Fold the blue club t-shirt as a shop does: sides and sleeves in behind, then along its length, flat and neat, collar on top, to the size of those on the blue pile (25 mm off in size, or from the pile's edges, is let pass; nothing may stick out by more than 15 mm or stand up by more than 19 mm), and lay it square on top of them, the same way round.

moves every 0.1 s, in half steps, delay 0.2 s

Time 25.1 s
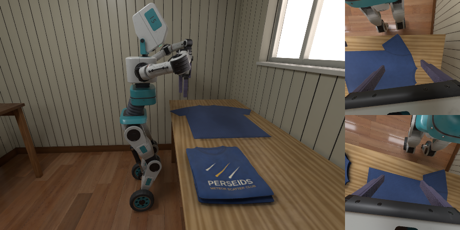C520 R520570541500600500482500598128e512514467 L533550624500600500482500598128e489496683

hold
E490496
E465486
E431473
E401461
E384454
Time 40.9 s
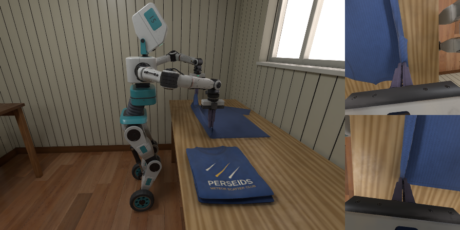C520 R562610493500600500600500506004e499531454 L554586614500600500400500495003e504509669

R493500513500496502500 L477500510500496500500 B509500485
R492500517500496502500 L473500515500496500500 B510500483
R492502521500494500500 L472502519500494502500 B512500482
R493500525500494500500 L467500524500494502500 B513500480
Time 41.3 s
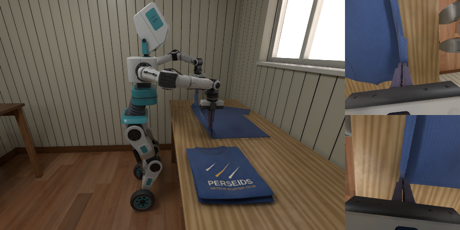C520 R560610490500600500600500504004e497530452 L555586612501600500400501496003e508507670

R496500527500494500500 L463500525500494500500 B513499479
R494500527500494500500e511492506 L463500526500492500500e489498518 B513499478
R495500529500492500500 L464500528500492502500e477494534 B513500477
R498500533500492502500 L463500531498492502500 B514500477
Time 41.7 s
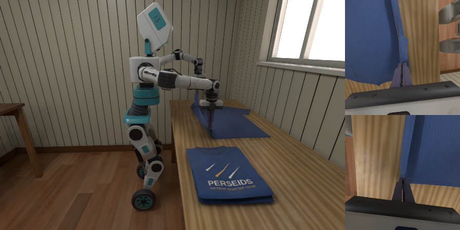C520 R559610489500600500600500503004e496530450 L555587611501600500400501497003e516506673

R499500535500492502500 L462500534498492500500 B513500479
R501500533500492500500 L464500533500492500500 B512500480
R501500531500492500500 L466500531500492502500 B512500481
R502500531500492500500 L470500526500492502500 B511500483
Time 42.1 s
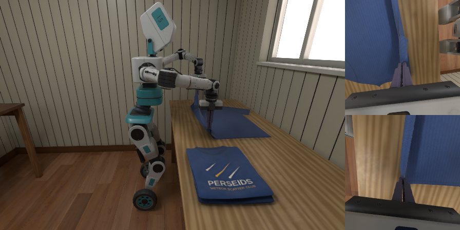C520 R558611488499600500600501502004e496529448 L555587611500600500400500498003e523505677

R504500528500492500500 L474500526501494502500 B509500485
R505500524500494500500 L476500524502494499500 B507500487
R504500522502496499500 L479500521502494499500 B506499490
R508500519500496500500 L486500517500496500500 B505499493
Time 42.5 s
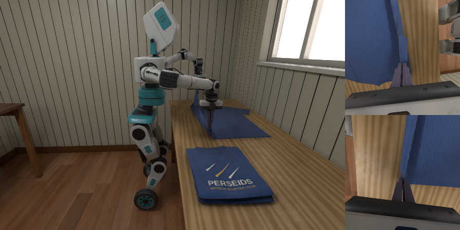C520 R559611489500600500600500503004e498529448 L555587611500600500400500497003e528505680

R509500514500496500500 L492500515500496500500 B503500496
R508500512500496500500 L494500513
R506498511 L495498510500498500500
R504500507 L498498507
